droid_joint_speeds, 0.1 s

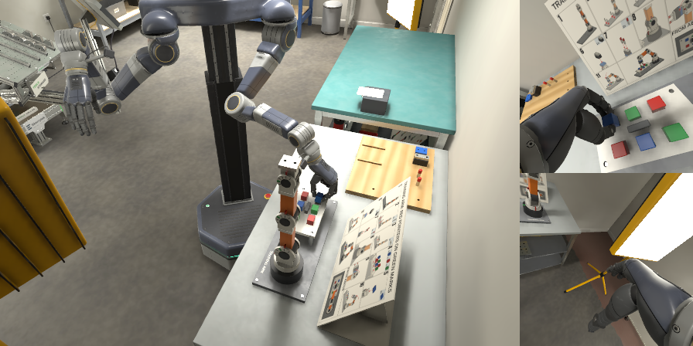R joints 83 60 -29 112 69 -115 -2, 348 -438 400, 0 0 -100, 100 0 0, 96, tips 15 -12 123, 21 106 124, 4 106 125, -13 107 122, -28 104 102. L joints -47 49 81 82 -60 -64 38, 542 255 107, 5 -17 -98, -44 -89 13, 18, tips 14 -28 124, 24 -59 126, 6 -62 125, -10 -42 56, -22 -42 51. Torso joints 642. Base. Camera 1328 -74 972, -73 11 -67, 18 98 -3

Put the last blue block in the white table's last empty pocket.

[0.00, 0.00, 0.00, 0.00, 0.00, 0.00, 0.00, 0.00, 0.000, 0.000, 0.000, 0.000, 0.000, 0.000, 0.000, 0.000, 0.000, 0.000, 0.000, 0.000, 0.000, 0.000, 0.000, 0.02, -0.03, 0.01, -0.04, 0.02, 0.04, 0.02, 0.97, 0.000, 0.000, 0.000, 0.000, 0.000, 0.000, 0.000, 0.000, 0.000, 0.000, 0.000, 0.000, 0.000, 0.000, 0.000, 0.000, 0.000, 0.000, 0.00]
